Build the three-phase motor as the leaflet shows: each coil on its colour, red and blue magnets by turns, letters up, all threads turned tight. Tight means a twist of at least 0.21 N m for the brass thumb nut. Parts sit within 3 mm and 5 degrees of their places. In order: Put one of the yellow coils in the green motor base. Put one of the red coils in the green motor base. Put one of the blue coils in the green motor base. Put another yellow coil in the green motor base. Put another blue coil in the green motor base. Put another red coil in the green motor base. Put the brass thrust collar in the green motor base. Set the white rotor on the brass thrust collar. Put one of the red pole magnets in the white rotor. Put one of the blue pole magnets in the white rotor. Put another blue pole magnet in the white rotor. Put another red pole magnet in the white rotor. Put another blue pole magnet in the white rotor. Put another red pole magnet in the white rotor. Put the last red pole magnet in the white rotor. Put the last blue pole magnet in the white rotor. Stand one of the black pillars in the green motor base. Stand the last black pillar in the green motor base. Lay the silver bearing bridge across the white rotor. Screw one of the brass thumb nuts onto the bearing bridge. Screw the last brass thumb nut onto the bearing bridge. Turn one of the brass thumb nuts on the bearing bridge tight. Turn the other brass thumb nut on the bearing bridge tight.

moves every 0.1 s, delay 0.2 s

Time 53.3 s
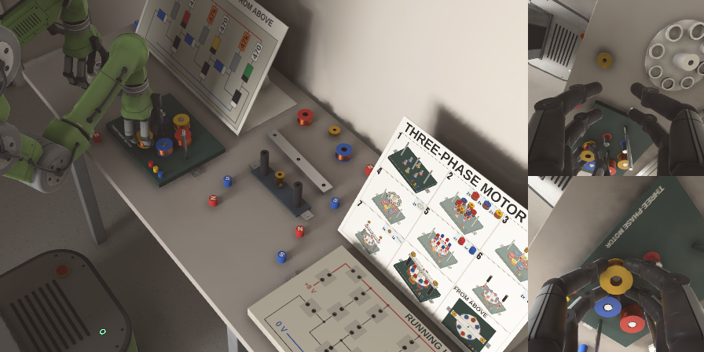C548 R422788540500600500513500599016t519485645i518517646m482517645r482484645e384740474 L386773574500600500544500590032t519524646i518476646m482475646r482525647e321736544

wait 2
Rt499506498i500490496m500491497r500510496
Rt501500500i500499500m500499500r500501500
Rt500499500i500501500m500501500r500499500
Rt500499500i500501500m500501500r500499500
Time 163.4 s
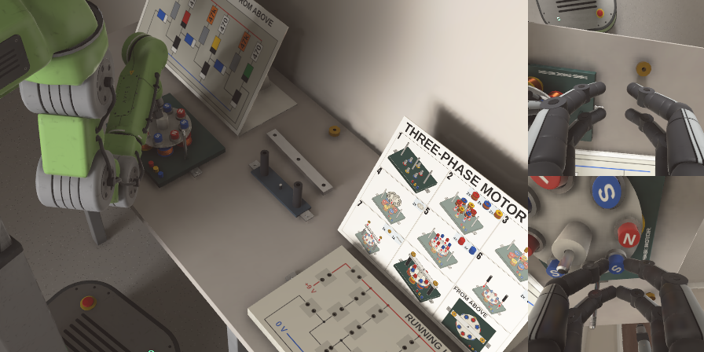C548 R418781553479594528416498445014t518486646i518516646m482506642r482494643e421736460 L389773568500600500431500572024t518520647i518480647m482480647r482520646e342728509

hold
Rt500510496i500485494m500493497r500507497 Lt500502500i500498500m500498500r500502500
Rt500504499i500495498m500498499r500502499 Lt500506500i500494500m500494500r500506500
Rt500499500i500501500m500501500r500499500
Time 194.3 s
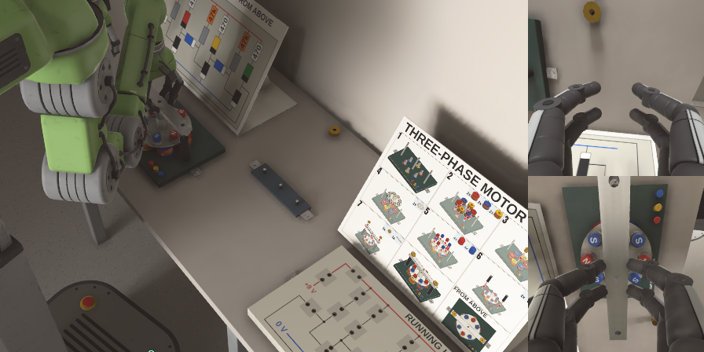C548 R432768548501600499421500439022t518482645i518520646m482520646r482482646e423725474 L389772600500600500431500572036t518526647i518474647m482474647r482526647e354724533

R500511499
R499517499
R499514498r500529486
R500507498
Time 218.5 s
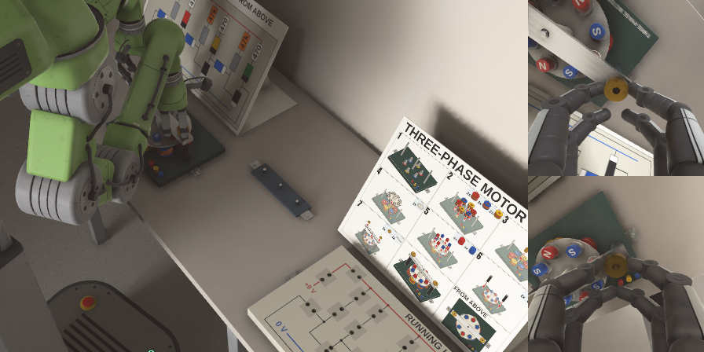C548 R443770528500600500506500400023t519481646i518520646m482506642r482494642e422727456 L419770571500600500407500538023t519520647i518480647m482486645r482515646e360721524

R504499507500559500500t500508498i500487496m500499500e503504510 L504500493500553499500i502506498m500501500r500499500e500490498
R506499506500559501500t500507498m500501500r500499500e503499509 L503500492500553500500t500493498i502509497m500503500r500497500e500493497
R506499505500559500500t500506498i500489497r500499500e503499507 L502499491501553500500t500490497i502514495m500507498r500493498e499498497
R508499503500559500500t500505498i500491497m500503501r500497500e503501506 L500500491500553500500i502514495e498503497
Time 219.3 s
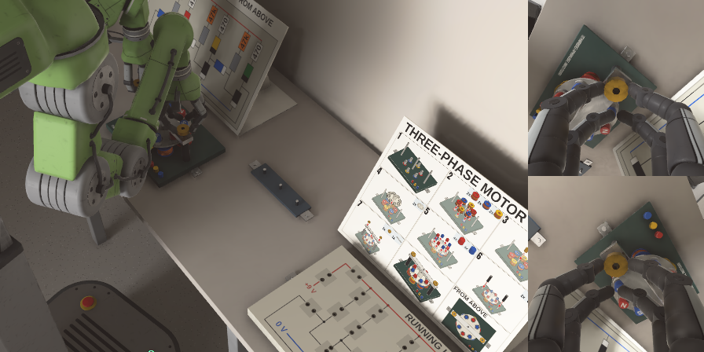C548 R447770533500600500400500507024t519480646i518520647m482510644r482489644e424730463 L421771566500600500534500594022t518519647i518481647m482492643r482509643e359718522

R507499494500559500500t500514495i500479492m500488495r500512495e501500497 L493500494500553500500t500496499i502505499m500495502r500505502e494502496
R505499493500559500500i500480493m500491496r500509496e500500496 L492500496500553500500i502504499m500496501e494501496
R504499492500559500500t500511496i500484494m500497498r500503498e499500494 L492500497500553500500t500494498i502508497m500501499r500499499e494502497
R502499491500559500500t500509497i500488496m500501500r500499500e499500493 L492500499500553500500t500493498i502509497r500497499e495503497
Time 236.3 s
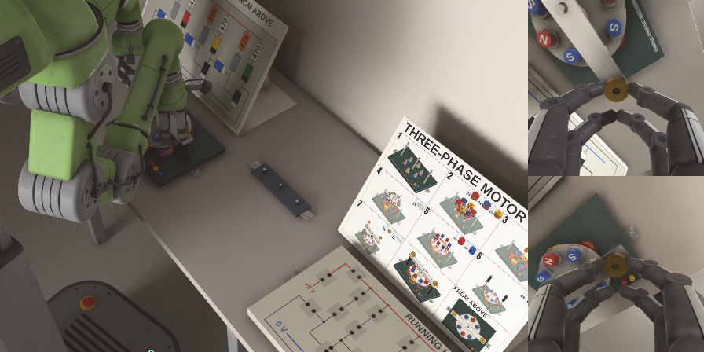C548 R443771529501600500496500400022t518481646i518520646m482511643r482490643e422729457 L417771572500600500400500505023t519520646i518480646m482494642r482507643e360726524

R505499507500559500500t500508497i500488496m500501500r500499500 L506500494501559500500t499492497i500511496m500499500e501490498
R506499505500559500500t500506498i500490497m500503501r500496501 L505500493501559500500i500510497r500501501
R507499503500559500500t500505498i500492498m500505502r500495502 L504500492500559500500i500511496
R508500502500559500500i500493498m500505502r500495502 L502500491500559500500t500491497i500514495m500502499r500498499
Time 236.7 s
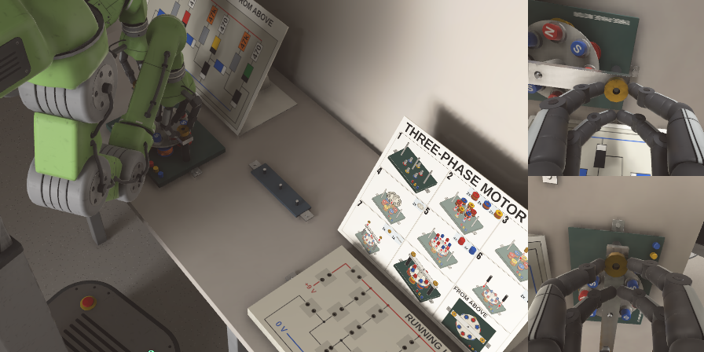C548 R444771532500600500422500437022t518481647i518519646m482508642r482493642e424733462 L420771570500600500438500579024t518520646i518480646m482493643r482509643e360721523

R508500500500559500500m500503501r500498501 L500500490500559499500t500490497i500515495m500503499r500497498
R508499498501559500500t500507498i500491497m500499500r500501500 L498500490500559499500r500497498
R508499495501559500500t500509497i500489496m500496499r500504499 L496500491500559500500e495501495
R507500494500559500500t500510497i500487496m500495498r500505498 L494500492500559500500e495505495
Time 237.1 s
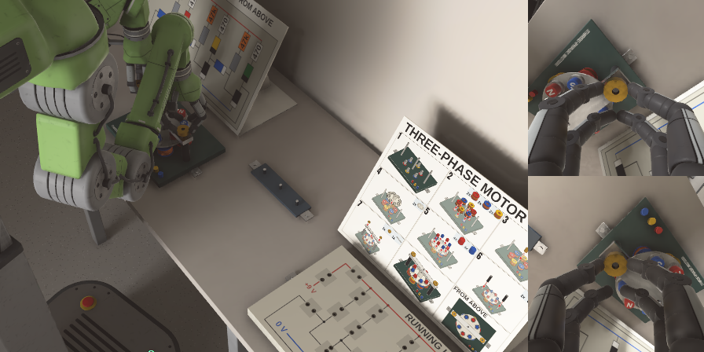C548 R448771533500600500402500518023t518480647i518519646m482512644r482488644e425736465 L421771567500600500518500598023t519519646i518480646m482494642r482508643e359718522

R505500493500558500500i500488496 L493500493500559500500t500491497i500514496m500501500r500499500e494504495
R504499491500559500500t500508498i500489497m500500499r500500499 L492500494500559500500e493503495
R502499491500559500500t500507498i500491497m500503501r500497501 L491500496500559500500t500492497i500512496m500499500r500500501e494503496
R500500491500559500500i500492498m500504502r500496502 L490500498500559500500m500499500r500501500e494502497
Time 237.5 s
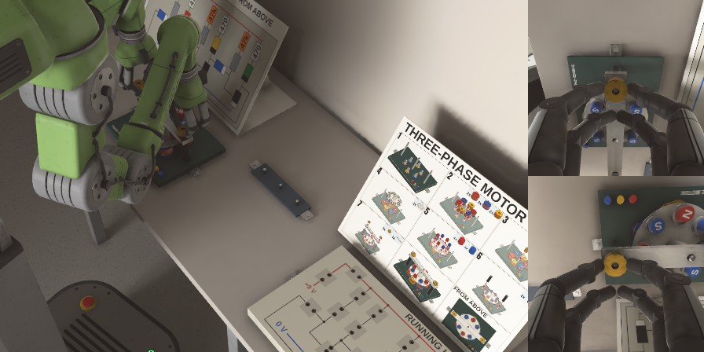C548 R451771531501600500440500580022t518481647i518519646m482509643r482492643e425736464 L420771564500600500580500560023t519519646i518480646m482494642r482508642e357719519

R498500491501559500500t500506498i499494498m500504502r500495502 L490500500500559500500t499493498i500511497e495502498
R496500491501559500500t501506498i499495498m500504501 L491500502500559500500m500499501r500501500e496500498
R495500492501557500500t501505498i499495498m500503501r500497501 L492500504500557500500t499491497i500512496m500501500r500499500e497500500
R494500494500552500500i499494498r500499500 L493500505500552500500i500513496e499499500
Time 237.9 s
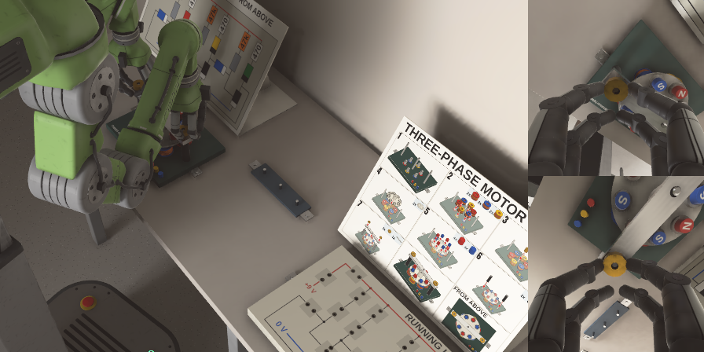C548 R451771527501600500530500595023t518480647i518519647m482511644r482489644e425736461 L416771563500600500595500469024t519520646i518480646m482493643r482509643e354720518

R494500496500544500500t500508497i499491497m500497499r500503499 L495500505500544500500e500501501
R495500497500534500500t500511496i499487495m500493497r500507497 L496500504501534500500t500492497i500511496m500500499r500501500e500500501
R496500498500519500500t500513496i499485495m500491497r500509497 L497500502501519500500i500511497m500499500e500500501
Ri499485495 Lt500493498i500510497
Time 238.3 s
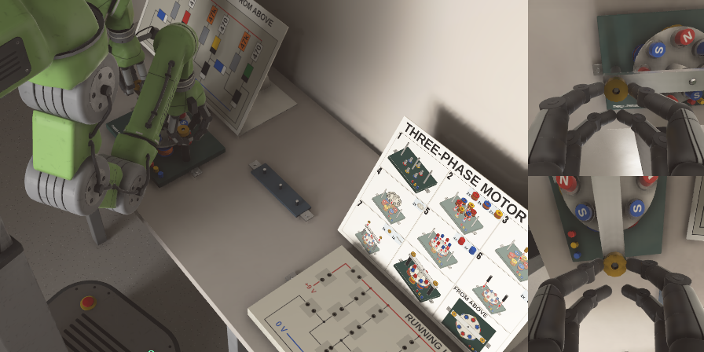C548 R449771525501600500587499549023t519480647i518519646m482514645r482487644e423736458 L413771565501600500548500412024t518520647i518480646m482493643r482508643e353720518

R499499500t500510497i499488496m500499500r500501500 Lt500492497i500512496
Rt500507498i499491497m500504501r500496502e498491496 L499500500500500500500t500490497i500513496m500502500r500498500
Rt500506498i499493498m500505502r500495502e498491496 Lm500502499r500497499
Rt500504498i499495498m500507502r500493502 Li500514495
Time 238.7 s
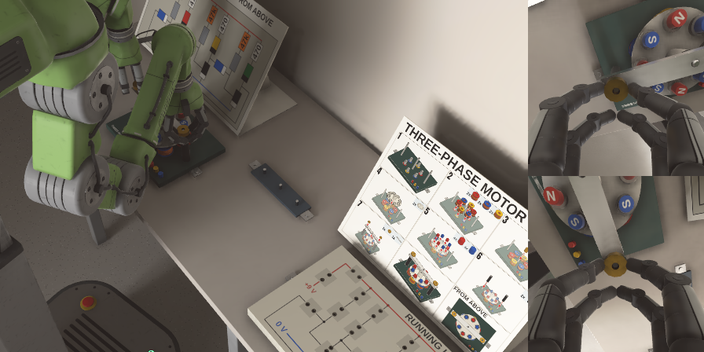C548 R449771524501600500594499534022t518481647i518519646m482507643r482493642e423736457 L413771566501600500533500406024t519520647i518480646m482493643r482509643e353720518

Rt500503499i499496499m500504501r500496501 Lt500493498i500510497r500499500
Rt500501500i500498500m500499500r500501500 Lt500498499i500503499m500500501r500501500
Rt500500501i500501500m500496499r500504499 Lt500501500i500499500m500499500
Rt500499500m500497499r500502499 L499500499t500501500i500498500m500498500r500502500
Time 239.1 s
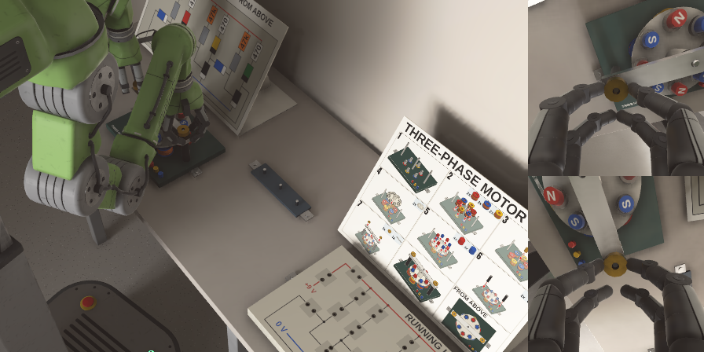C548 R449771524501600500594499534023t518480647i518519646m482513645r482487645e423736457 L413771566501600500533500405024t519520647i518480646m482494643r482508643e353720518

Rt500499499i500502499m500500499r500500499 Lt500501500i500498500m500497500r500503500
Rt500498500i500502500m500502500r500498500 Lt500502500i500498500m500497501r500503501
Rt500495500i500505500m500509501r500492501 Lt500505500i500495500m500492501r500508501
Rt500496500m500511502r500489502 Li500497500m500487502r500511502
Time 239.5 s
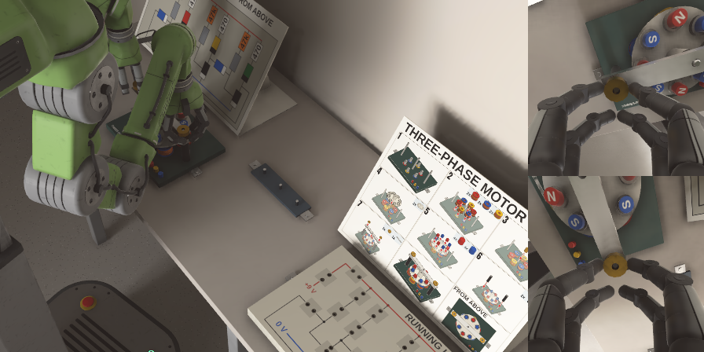C548 R449771524501600500594499534026t518479647i518521646m482511644r482490644e423736457 L413771566500600500533500406028t519522647i518478647m482492643r482510643e353720518

Ri500503500m500510502r500489502 Lt499501500m500487503r500511503
Rm500507502r500492502 Lr500508502
R500500499500498500500 L500499499500498500500m500495502
R501500500500488500500t500501500r500497501 L500499498500488500500
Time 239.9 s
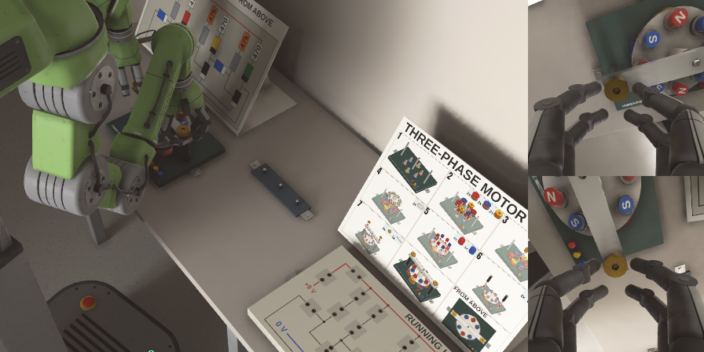C548 R449771525501600500594499534035t518474647i518525647m482520645r482480645e423736457 L413771566500600500533500406035t519526647i518475647m482481645r482520645e353720518

R503500501500476500500m500502500e500495501 L501499496500475500500m500498500
R505499503500462500500 L503499494500462500500r500501501
R505499504500453500500m500501500 L504500494500453500500
R504499506500447500500 L506500494500446500500r500501500
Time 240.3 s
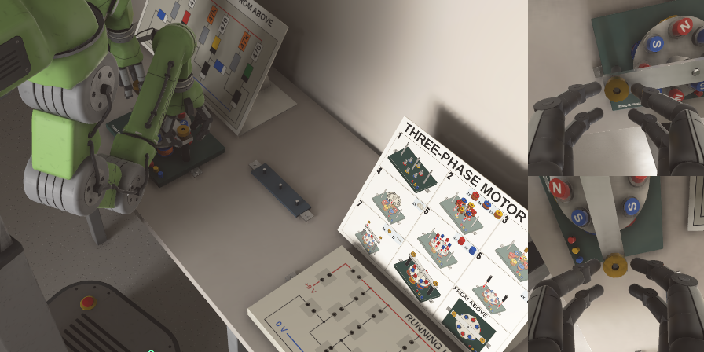C548 R449771525500600500587500550034t518475647i518525646m482524646r482476647e423735457 L413771565500600500549500413034t518525647i518475647m482476647r482524646e353720518

R503499507500443500500 L508499495500442500500
R502499508500441500500 L508499497500441500500
R500500508501441500500 L508500499500441500500
R498499508501441500500 L508500501500441499500
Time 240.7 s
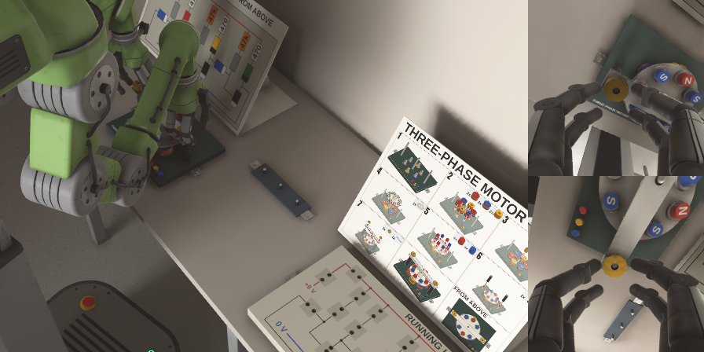C548 R451771527500600500530500595034t518475647i518525646m482525646r482475647e424732459 L416771563500600500595500470034t518525647i518475647m482475646r482525647e355724518

R496499508500441499500 L508499502500441499500
R494499507500442499500 L507499504500442500500
R493500505500441500500 L506499506499441500500
R492499503500441500500 L504500507500441500500
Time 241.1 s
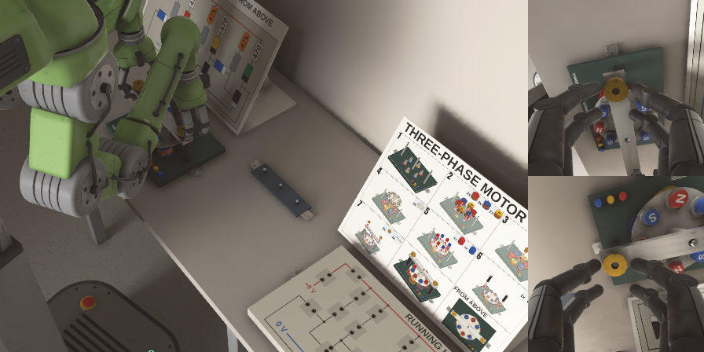C548 R451771531500600500448500585034t518475647i518525646m482525646r482475647e424728461 L419771564500600501586499552034t518525647i518475647m482475646r482525646e358728520

R491499502500441500500 L502499508500441500500
R490499500500442500500 L500499508500441500500
R491499499500442500500e499496498 L499499508500441500500e503502505
R491500497500441500500e499501499 L497500507500441500500e501499503
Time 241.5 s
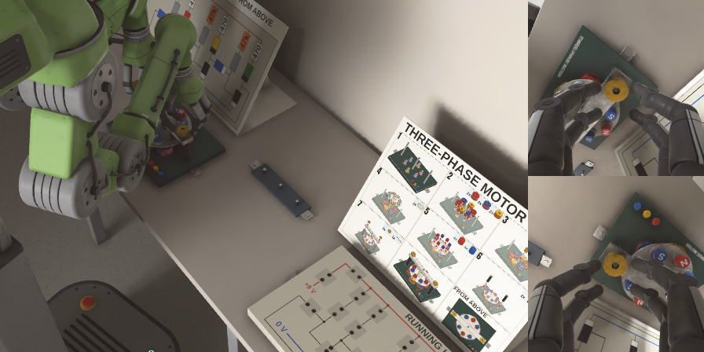C548 R448771533500600500401500516034t518475647i518525646m482525646r482475647e424725461 L421771567500600500517500599034t518525647i518475647m482475646r482525646e362731523

R492500495500441500500e499503499 L495500507500441500500e499499502
R493500493500441500500e499503498 L493500506500441500500e498500501
R494499492500441500500e499503497 L492499505500441500500e497501501
R496499490501441500500e499503497 L491499503500441500500e496501499
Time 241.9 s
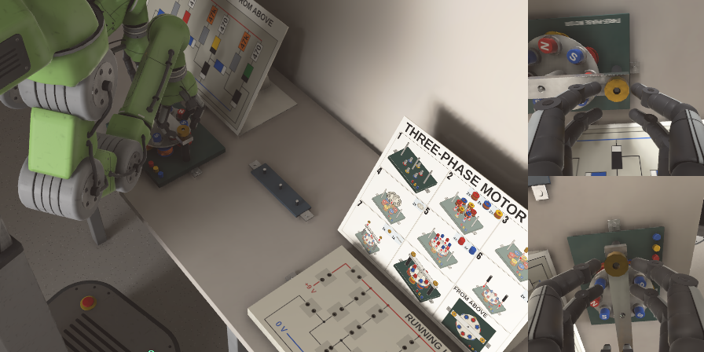C548 R444771532500600500422500437034t518475647i518525646m482525646r482475647e423724460 L420771570500600500437500578034t518525647i518475647m482475646r482525646e362732525

R498499490501441500500e499504495 L491499501500441500500e495500498
R499500490500441500500e499504496 L491499499500441500500e494499496
R501500490500441499500 L491499497500441500500e493500496
R504500491500441499500e498496494 L491500496500441500500e493501495
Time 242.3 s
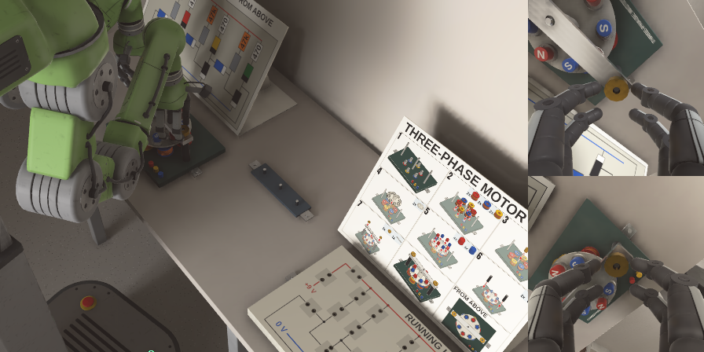C548 R443771529500600500497500400034t518475647i518525646m482525646r482475647e422726457 L417771572500600500400500503034t518525647i518475647m482475646r482525646e361732525

R505500492500441500500e499499497 L492500494500441500500e493501494
R506500494500443500500e500503499 L494500493500443500500e494501495
R506499495500447500500 L496499492500448500500e496503496
R506499497500456500500 L497499493500457500500
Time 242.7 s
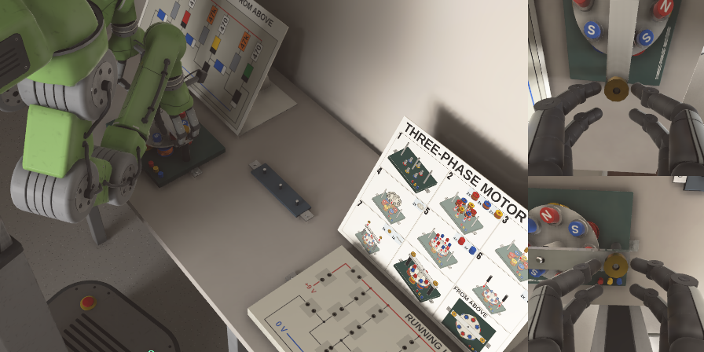C548 R444771526501600500565500424034t518475647i518525646m482525646r482475647e421726454 L414771571500600500424500435034t518525647i518475647m482475646r482525646e358732523

R504500498500467499500 L498500494500467500500
R502500499500482499500 L499500497500481500500
R500499499500493500500 L500499499500493500500
R500499499 L499499499
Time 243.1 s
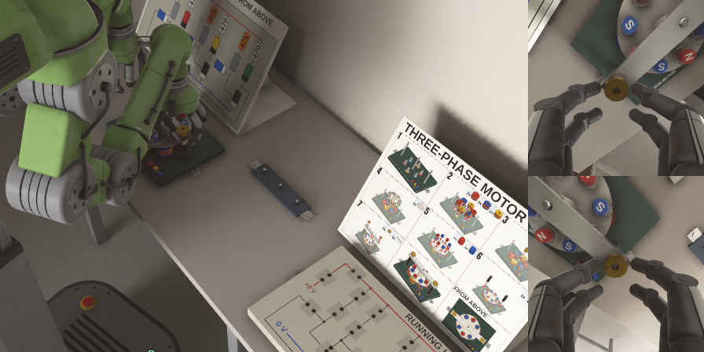C548 R447771524500600501599500489034t518475647i518525646m482525646r482475647e421724453 L412771568500600500489500401034t518525647i518475647m482475646r482525646e356734521

hold
hold
hold
Rt500506500i500495500m500496500r500505500 Lt500494500i500505500m500505500r500496500
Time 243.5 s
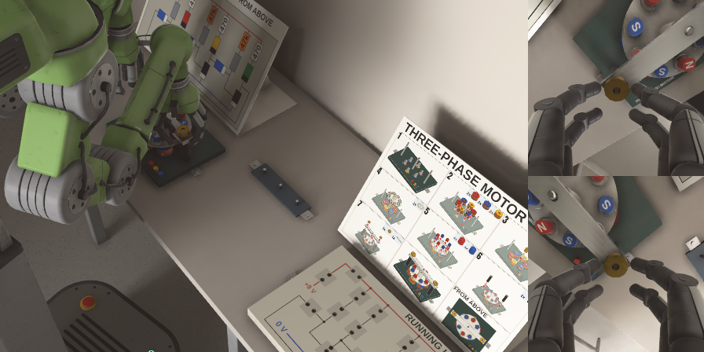C548 R447771524500600500600500496034t518475647i518525646m482525646r482475647e421724453 L412771568500600500495500400034t518525647i518475647m482475646r482525646e356734521

hold
Rt500506500m500495500r500505500 Lt500494500i500505500r500496500
Rt500500499i500495500m500495500r500504500 Lt500499500i500505500m500504500r500496500
Rt500505498i500494498m500495499r500505498 Lt500498499i500501500m500501500r500499500
Rt500513495i500483494m500486495r500515494 L500500500t500490496i500512496m500511496r500489496
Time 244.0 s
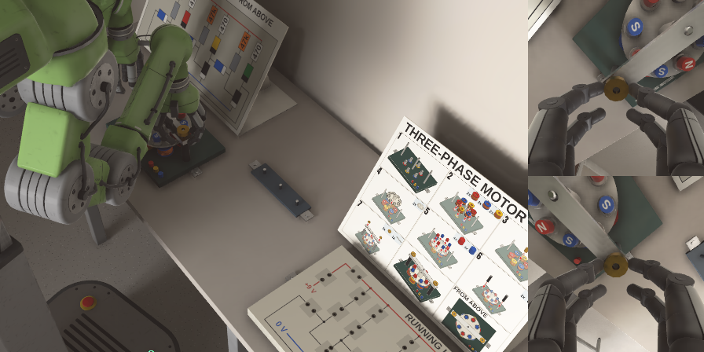C548 R447771524500600500600500495027t518479647i518522647m482521646r482480647e421724453 L412771568500600500495500400025t518520647i518479647m482480646r482521646e356734521

Rt500521492i500474489m500477490r500524489 Lt500483493i500521491m500520491r500480492
Rt500522491i500472487m500478489r500523489 Lt500480492i500525489m500523490r500477490
R499499499500507500500i500473488m500487493r500513494 L500499500500506500500i500523490m500514494r500486494
R497499499500519500500t500518493i500477490m500492496r500507497 L500498502500518500500t500483493i500522491m500507497r500493497
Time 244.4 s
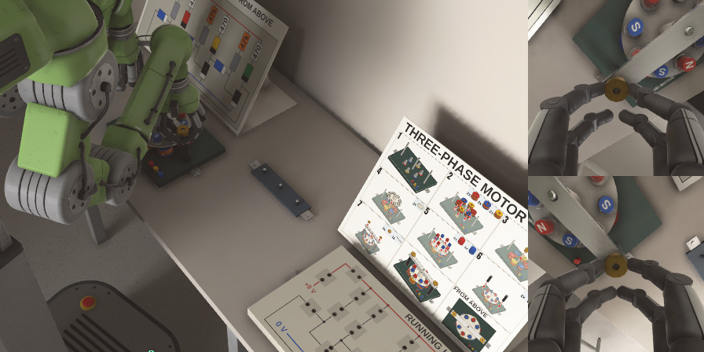C548 R447771524500600500600500495023t518481647i518520646m482508642r482493641e421724453 L412771568500600500495500400022t518519646i518481646m482489643r482511643e356734521

R495499500500532500500t500515495i500480493m500496499r500504499 L501498505500532500500t500485495i500519493m500504499r500496499
R494499501500543500500t500513496i500483494m500498500r500502500 L503499506500543500500t500487496i500516494m500502500r500498500
R493499503500551500500t500512496i500485495m500500501r500500501 L504499506500551500500t500488496i500514495m500500501r500499500
R493500505500556500500t500510497i500488496m500502501r500498501 L505499506501556499500t500490497i500511497m500498501r500502501
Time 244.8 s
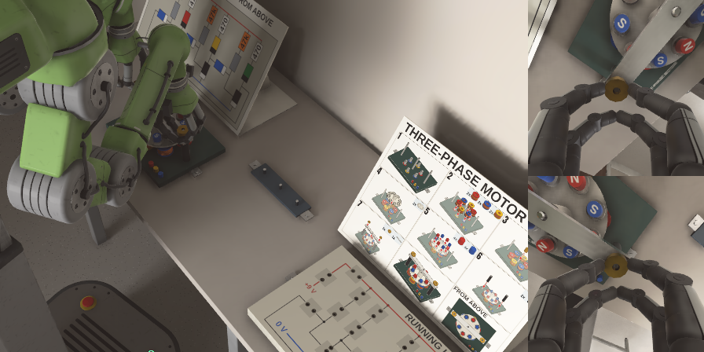C548 R445771525500600500593500463023t518481647i518520646m482507642r482495641e421725453 L413771569500600500463500407021t518519647i518482646m482494641r482507642e357733522

R494500506500558500500t500508497i500490497m500504501r500495502 L507499505501558499500t500492497i500509497m500496501r500504501
R496500507500559500500t500506498i500493498m500506502r500494502 L508499503500559500500t500493498i500506498m500494502r500506502
R498500508500559500500t501505498i500494498m500507502r500493502 L509499501500559500500t500494498i500504498m500493502r500507502
R499500508500559500500 L509499500500559500500i500505499e504488501
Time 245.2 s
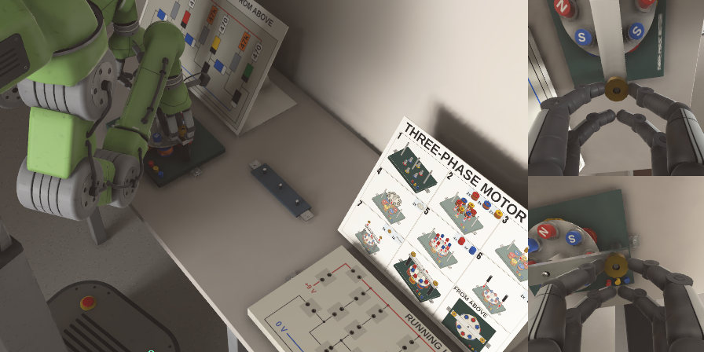C548 R443771527500600500538500407024t518481647i518521647m482510643r482491643e422729455 L415771572500600500407500462022t518519647i518481646m482492643r482510643e358730523

R500499508501559500500t500506498i500492498m500501500r500499500 L509499498500559499500t500493497i500507498m500499500r500501500e503488500
R503499507501560500500t500508497i500488496m500495498r500505498 L508499495500559499500t500490497i500511497m500505499r500495499e502489499
R505499506500559500500t500511497i500484495m500491497r500509497 L507499494501559500500t500488496i500514495m500508497r500492497
R506499505500559500500t500512496m500491497 L506499492501559500500t500487495i500516494m500508497r500492497
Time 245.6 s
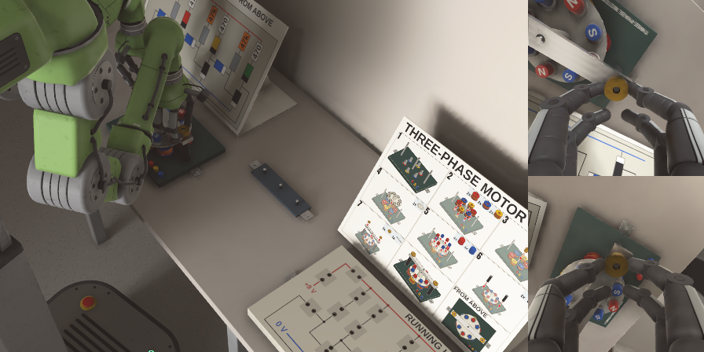C548 R443771531501600500455501411023t518481647i518520646m482515645r482487644e423733460 L419771571500600500411500546023t519519647i518480647m482487644r482514644e360725524

R507499504500559500500t500511496m500495498 L504499491500559500500t500489496i500514495m500504499r500496499
R508500502500559500500t500508497i500489496m500501500r500499501 L502499490500558500500t500492497i500511496m500498501r500502501
R508500500500559500500t500506498i500491498m500505502r500495502 L501499490500558500500t500493498i500508497m500495502r500505502
R508499499501559500500t500505498i500494498m500507502r500494502 L499499490500559500500t500495498i500506498m500493502r500507502
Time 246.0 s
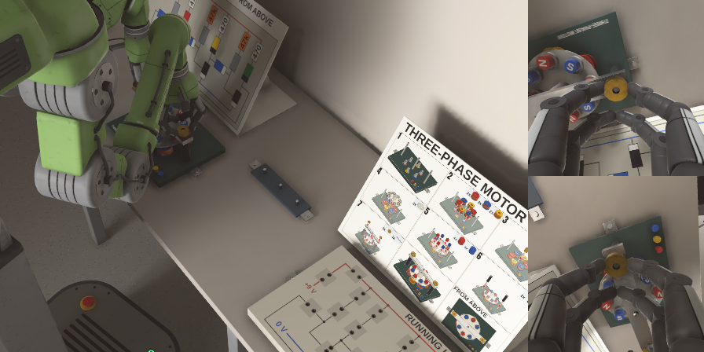C548 R446771533500600500403500476022t518482647i518520646m482508642r482494642e424736464 L421771569500600500476500597022t519518647i518481646m482493642r482508642e360721523

R508499497501559500500t500504499i500495499m500507502r500493502 L496499491500559500500i500505498m500494502r500507502
R507500495500559500500t500504499i500496499m500505502 L495500492500560500500t499495499
R506500493500559500500t500506498i500493498m500501500r500499500 L493500493500560500500t499493498i501510497m500501500r500499500
R504500492500559500500t500508497i500490497m500496499r500503499 L492499494500559500500t500490496i501515495m500507497r500492497e493501495
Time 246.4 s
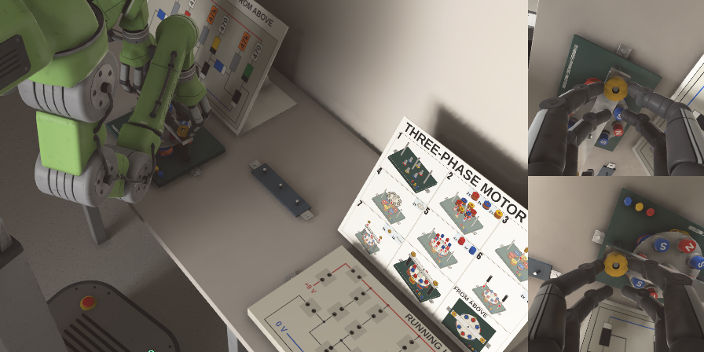C548 R450771532500600500418500557023t518481647i518520647m482514645r482487645e425737465 L421771565500600500557500582023t519519647i518480646m482487645r482515645e359718521

R502500491500559500500r500504498 L491499496500559500500i501515495e494506496
R501500491500559500500t500509497i500488496m500495498r500505498 L490500498500559500500t500492497i501513496m500504499r500496499e494505497
R499499491500560500500i500489496m500497499r500503499 L490499500500559500500t500493498i501511497m500499501r500501501e494501497
R497499491500560500500 L490499502500559500500t500494498i501510497m500497502r500503502e496501498
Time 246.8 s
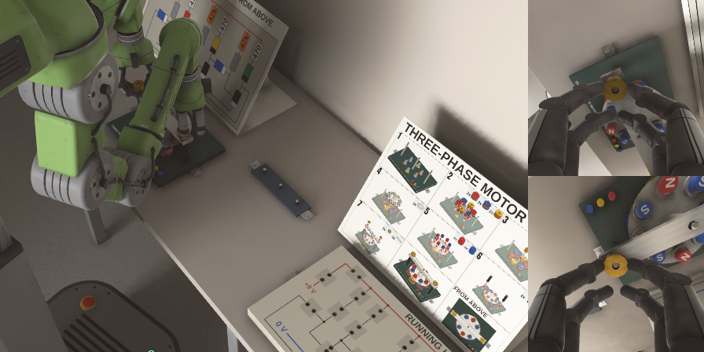C548 R451771529500600500478500598022t518481647i518519646m482513644r482489644e425737463 L418771563500600500598500521022t519518647i518480646m482491643r482510643e356718519

R496500492500558499500i500491497m500500501r500500501 L491500504500558500500i501509497m500496501r500504501e497500499
R494500493500555499500t501508498m500502501r500499501 L493500506500556500500t500495498i501507498m500495501r500505501e498501500
R494500495500548500500t501507498i500493498m500503501r500498501 L495499506501549500500t500496498i501505498m500495501r500505501e499499501
R495500497500539500500t500506498i500494498m500503501r500497501 L497499505501539500500t500495498i501506498m500498501r500502501
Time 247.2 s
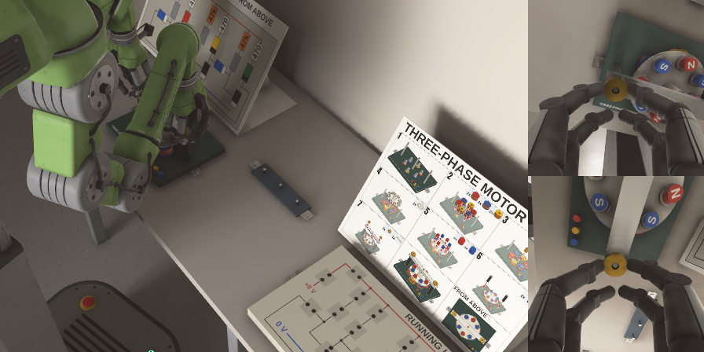C548 R450771525501600500567500575022t518481647i518519646m482510644r482491643e424737459 L414771564500600500574500433022t519519647i518480646m482489644r482512644e353718518

R496500498500526500500t500505498i500495498m500504501r500496501 L498500503500526500500t500492497i501511497m500503499r500497499
R498500499500512500500t500505499i500496499m500504501r500495502 L499499502500512500500t500488496i501516494m500510496r500491496
Rr500497501 Lt499486495i501519493m500511495r500489495
Rt500508497i500491497m500498499r500502499 Li501517494m500508497r500493497
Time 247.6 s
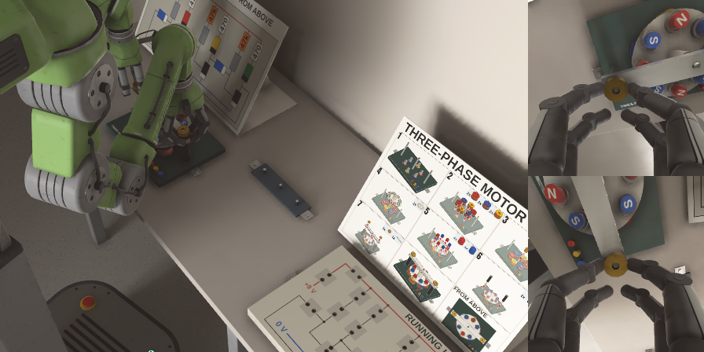C548 R449771524500600500594500534023t518481647i518520646m482514645r482488644e423737457 L413772566500600500534500406022t519519647i518480646m482488644r482513644e353718518

Rt500508497m500496499r500504498 Lt500488496i501515495m500502500r500498500
Rt500504499i500496499m500498500r500502500 Lt500494498i501508498m500501500r500499500
R500499500t500499500i500501500m500502500r500498501 Lt501500500i500501500m500499500r500501500
Rt500499500m500504500r500496501 Lt500501500i500499500
